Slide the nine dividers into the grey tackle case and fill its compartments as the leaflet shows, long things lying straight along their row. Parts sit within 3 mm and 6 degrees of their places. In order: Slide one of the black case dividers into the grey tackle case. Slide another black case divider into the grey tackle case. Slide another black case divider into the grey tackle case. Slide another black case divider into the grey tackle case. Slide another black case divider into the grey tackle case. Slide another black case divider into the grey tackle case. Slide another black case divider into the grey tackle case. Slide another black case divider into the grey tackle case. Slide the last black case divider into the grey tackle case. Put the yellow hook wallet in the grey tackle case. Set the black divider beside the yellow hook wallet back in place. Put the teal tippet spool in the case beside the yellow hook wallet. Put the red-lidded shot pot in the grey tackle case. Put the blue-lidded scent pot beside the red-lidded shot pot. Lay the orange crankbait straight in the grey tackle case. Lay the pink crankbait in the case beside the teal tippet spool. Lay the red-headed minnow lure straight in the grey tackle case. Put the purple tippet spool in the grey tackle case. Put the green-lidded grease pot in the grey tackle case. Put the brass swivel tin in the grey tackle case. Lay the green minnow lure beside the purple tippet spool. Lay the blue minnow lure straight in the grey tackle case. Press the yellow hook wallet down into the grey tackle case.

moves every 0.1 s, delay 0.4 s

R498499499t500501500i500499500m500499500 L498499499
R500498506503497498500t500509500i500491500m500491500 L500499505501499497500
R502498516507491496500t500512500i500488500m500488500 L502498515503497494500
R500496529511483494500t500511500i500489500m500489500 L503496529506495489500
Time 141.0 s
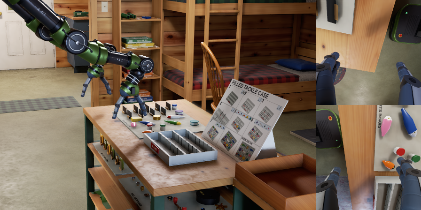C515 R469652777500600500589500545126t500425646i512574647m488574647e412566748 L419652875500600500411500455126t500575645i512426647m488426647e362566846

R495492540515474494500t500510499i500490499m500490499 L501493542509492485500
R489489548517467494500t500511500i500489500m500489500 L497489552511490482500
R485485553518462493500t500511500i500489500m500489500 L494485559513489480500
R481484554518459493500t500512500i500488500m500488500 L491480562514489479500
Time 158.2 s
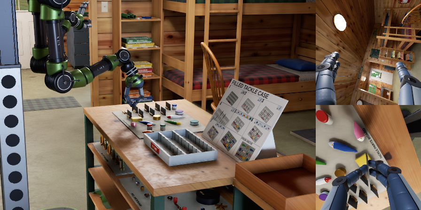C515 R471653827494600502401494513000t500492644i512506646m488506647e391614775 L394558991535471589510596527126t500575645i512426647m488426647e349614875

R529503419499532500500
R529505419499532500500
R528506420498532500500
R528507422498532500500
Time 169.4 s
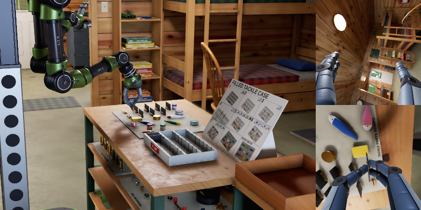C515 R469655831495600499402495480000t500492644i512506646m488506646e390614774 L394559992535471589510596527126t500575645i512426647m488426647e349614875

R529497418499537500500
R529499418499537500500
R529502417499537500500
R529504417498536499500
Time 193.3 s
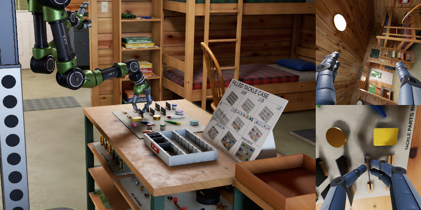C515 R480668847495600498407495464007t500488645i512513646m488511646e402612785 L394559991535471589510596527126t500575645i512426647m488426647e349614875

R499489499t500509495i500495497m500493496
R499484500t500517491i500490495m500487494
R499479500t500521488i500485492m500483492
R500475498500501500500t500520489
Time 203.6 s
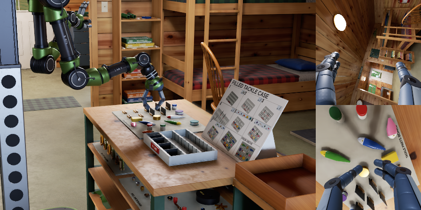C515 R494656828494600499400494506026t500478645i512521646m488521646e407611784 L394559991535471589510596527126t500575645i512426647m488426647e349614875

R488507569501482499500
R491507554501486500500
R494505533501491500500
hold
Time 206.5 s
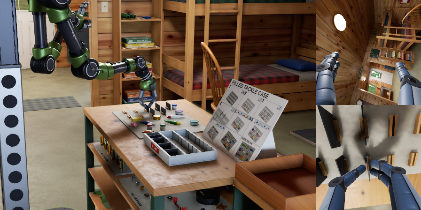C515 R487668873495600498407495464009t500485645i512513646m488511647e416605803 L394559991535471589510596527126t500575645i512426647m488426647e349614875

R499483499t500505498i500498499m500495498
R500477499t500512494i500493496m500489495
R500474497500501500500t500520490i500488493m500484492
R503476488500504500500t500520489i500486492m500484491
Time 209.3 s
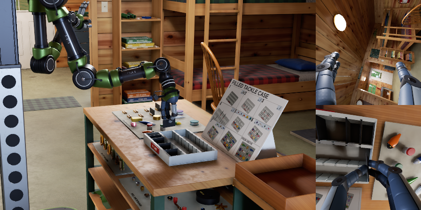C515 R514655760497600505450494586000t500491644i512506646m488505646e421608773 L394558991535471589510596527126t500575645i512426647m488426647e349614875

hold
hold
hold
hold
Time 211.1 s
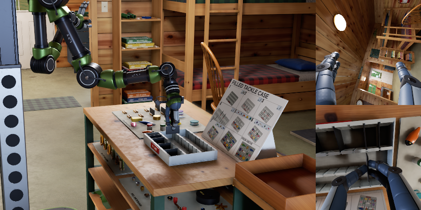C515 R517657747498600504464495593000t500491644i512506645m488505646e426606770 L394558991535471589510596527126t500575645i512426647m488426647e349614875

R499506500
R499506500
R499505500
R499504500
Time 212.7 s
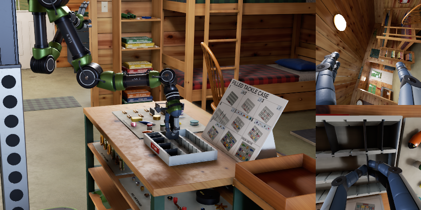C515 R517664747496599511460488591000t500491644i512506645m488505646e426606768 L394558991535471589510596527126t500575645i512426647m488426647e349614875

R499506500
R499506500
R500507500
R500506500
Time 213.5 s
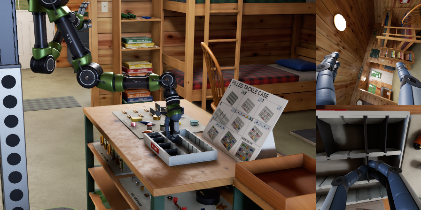C515 R517668747496599511460488591000t500491644i512506645m488505646e426606768 L394558991535471589510596527126t500575645i512426647m488426647e349614875

Rt500512495i500488494m500486493
R499502500t500504498i500496498m500495498
R499501499t500499500i500501500m500501500
R499500499t500498500i500502500m500502500
R499496500t500497500i500503500m500503500
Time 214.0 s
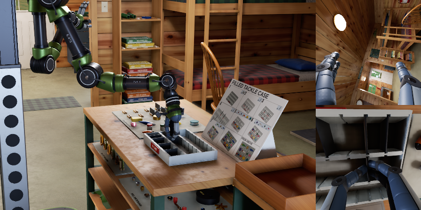C515 R517669747496599511460488591000t500491644i512507646m488505646e427606768 L394558991535471589510596527126t500575645i512426647m488426647e349614875

R499491500t500496500i500504500m500504500
R499482500t500488501i500512501m500514500
R498476502500499500500t500491501
R496476512500495500500
R494480526500490500500t500498500m500504500
R490485546499482500500
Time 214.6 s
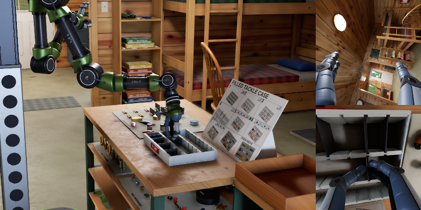C515 R517668747496599511460488591006t500487644i512511646m488509647e426606768 L395558991535471589510596527126t500575645i512426647m488426647e349614875

R487487562499475499500t500499500i500501500
R483489575499469499500
R481489582499466499500
R480491585499465499500
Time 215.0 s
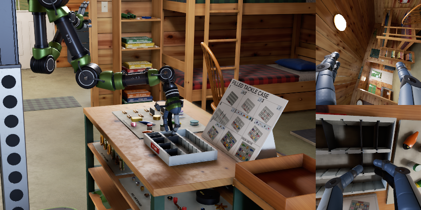C515 R516661750496599511456488589025t500479645i512520647m488521647e425606769 L394558991535471589510596527126t500575645i512426647m488426647e349614875

R480493585499465499500
R481496585500465499500
R481498585500465499500
R481500585500465499500
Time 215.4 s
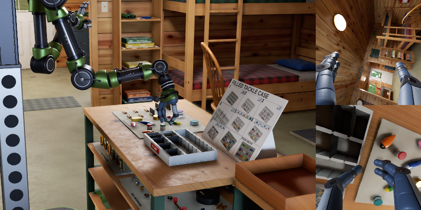C515 R511657775493600507428490568026t500478645i512521647m488521647e417609775 L394558991535471589510596527126t500575645i512426647m488426647e349614875

R481502585500465499500
R481505585501465499500
R481506585501465499500
R481508583501466498500
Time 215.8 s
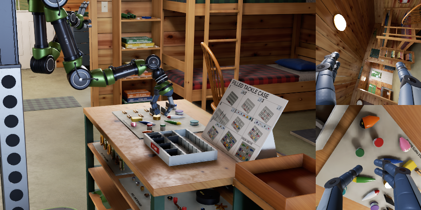C515 R506656799492600503409492540026t500478645i512521647m488521647e412611780 L394558991535471589510596527126t500575645i512426647m488426647e349614875

R482509579501468498500
R485511567501472499500
R489510552501478499500
R493508531
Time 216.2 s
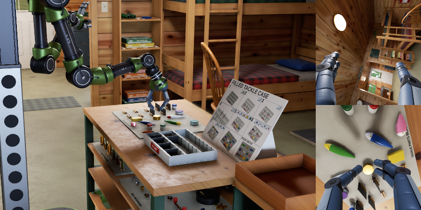C515 R499658830493600499400493497026t500478645i512521647m488521647e411610786 L394559991535471589510596527126t500575645i512426647m488426647e349614875

R496504515502494500500
hold
hold
hold
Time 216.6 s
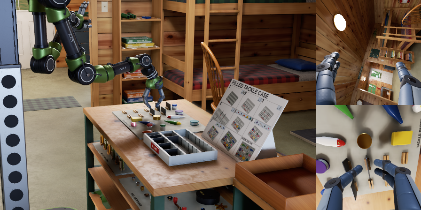C515 R495661850495600497405494470026t500478645i512521647m488521647e413608793 L394559991535471589510596527126t500575645i512426647m488426647e349614875

R500499499500500500500
hold
hold
hold
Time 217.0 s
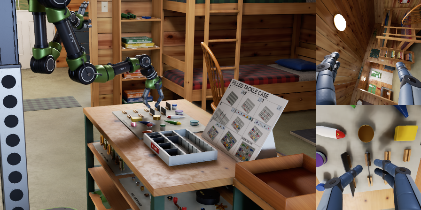C515 R494662854495600498407495465026t500478645i512521647m488521647e414608794 L394559991535471589510596527126t500575645i512426647m488426647e349614875

hold
hold
hold
R499500498
hold
hold
R500499498
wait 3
R499505499t500504500i500494500m500495500
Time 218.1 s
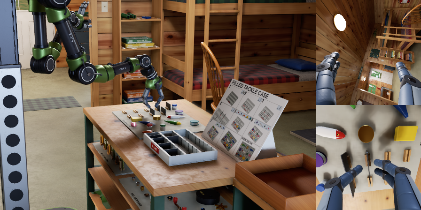C515 R494662854495600498407495465026t500478645i512521647m488521647e414608794 L394559991535471589510596527126t500575645i512426647m488426647e349614875

R499511499
R499515498t500505500m500495500
R499515498t500505500i500494500m500495500
R499511498t500504500i500494500m500495500
R499507498t500505500i500494500m500495500
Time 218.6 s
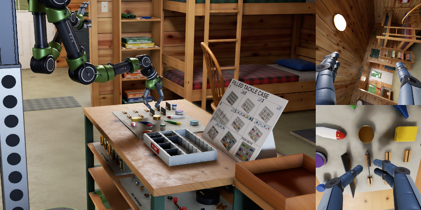C515 R494662854495600498407495465022t500480645i512519647m488519647e414608794 L394559991535471589510596527126t500575645i512426647m488426647e349614875

Rt500505500i500494500m500495500
Rt500505500i500494500m500495500
Rt500505500i500494500m500495500
Rt500505500m500495500
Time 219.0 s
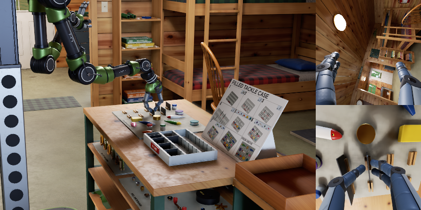C515 R494667853495600498407494465012t500485645i512513647m488514647e414608794 L394559991535471589510596527126t500575645i512426647m488426647e349614875

R500497500t500504498i500496497m500497498
R500494499t500511494i500490494m500492495
R500489500t500518489i500484491m500486492
R499484499t500519490i500483492m500485493
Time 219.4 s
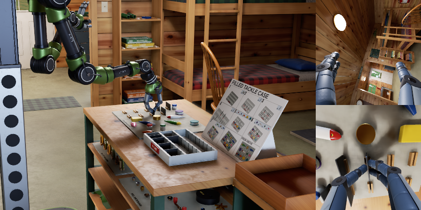C515 R494668853495600498407495465000t500490646i512507648m488508647e414608793 L394559991535471589510596527126t500575645i512426647m488426647e349614875

R499479499
R499476497t500517491i500483492
R502478487500503500500
R506482473500508500500
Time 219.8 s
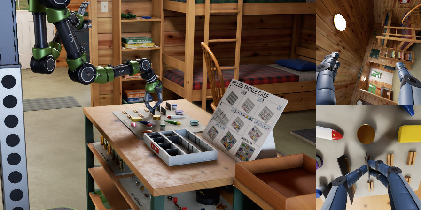C515 R494666853495600498407495465000t500492644i512506646m488507646e414608793 L394559991535471589510596527126t500575645i512426647m488426647e349614875

R511487454500515500500
R515488438500521500500
R518489426500525500500
R520490419500527500500
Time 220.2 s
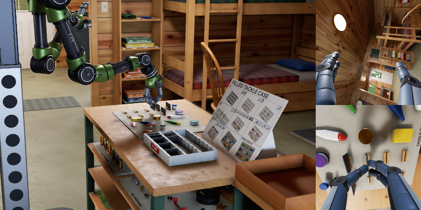C515 R495659852495600498406495466000t500492644i512506646m488507646e414608793 L394559991535471589510596527126t500575645i512426647m488426647e349614875

R520491416500528500500
R520493415499529500500
R520494415499529500500
R520495415499529500500
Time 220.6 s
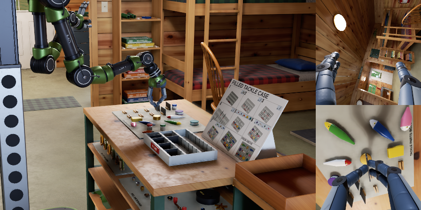C515 R500655832495600500401495488000t500492644i512506646m488507646e412610787 L394559991535471589510596527126t500575645i512426647m488426647e349614875

R520496415499529500500
R521497415499529500500
R520500415499529500500
R521501415499529500500
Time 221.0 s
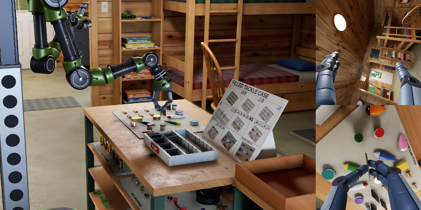C515 R506653806495600502402494520000t500492644i512506646m488507646e411611781 L394559991535471589510596527126t500575645i512426647m488426647e349614875

R520502415499529499500
R520503415499529499500
R520504415499529500500
R521505415499528500500
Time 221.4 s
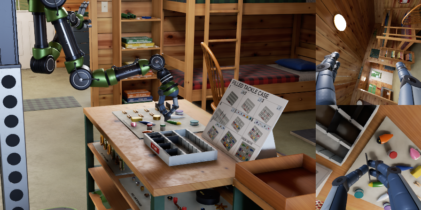C515 R513652778495600503413494550000t500492644i512506646m488507646e415610777 L394558991535471589510596527126t500575645i512426647m488426647e349614875

R520506418499528500500
R519507422499526499500
R515508434499522499500
R511508449499517500500
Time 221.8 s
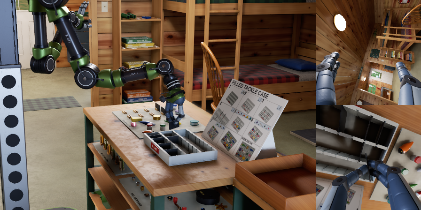C515 R520654751496600505434494575000t500492644i512506646m488507646e423607771 L394558991535471589510596527126t500575645i512426647m488426647e349614875

R506506469499511500500
R503502485
hold
hold
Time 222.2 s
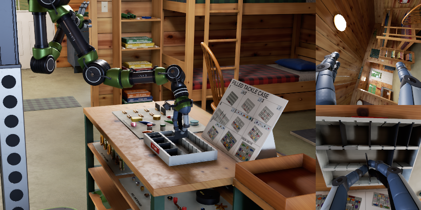C515 R526656727498600505457494590000t500492644i512506646m488507646e435601762 L394558991535471589510596527126t500575645i512426647m488426647e349614875

R499499500
hold
hold
hold
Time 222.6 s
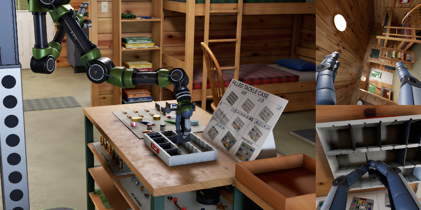C515 R527658721498600505464494593000t500492644i512506646m488507646e439598759 L394558991535471589510596527126t500575645i512426647m488426647e349614875

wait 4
R499498501
hold
hold
R498499501
hold
hold
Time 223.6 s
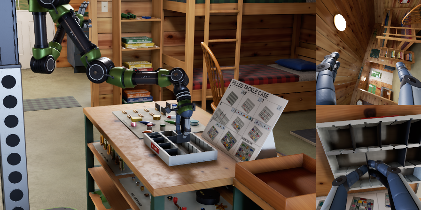C515 R527658721498600505464495593000t500492644i512506646m488507646e439598759 L394558991535471589510596527126t500575645i512426647m488426647e349614875

hold
R499500500502501500500
R498502501504503502500
R497504500505504503500
R497505500
R497506500
R498505500501501500500
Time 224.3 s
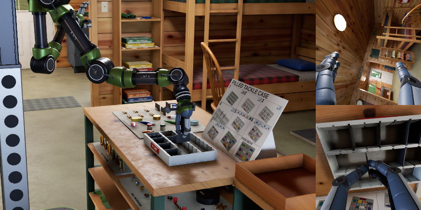C515 R527658722498600505464495593000t500492644i512506646m488507646e439598759 L394558991535471589510596527126t500575645i512426647m488426647e349614875

R498504500
R499503500
R499503501
R499504501t500516491i500483491
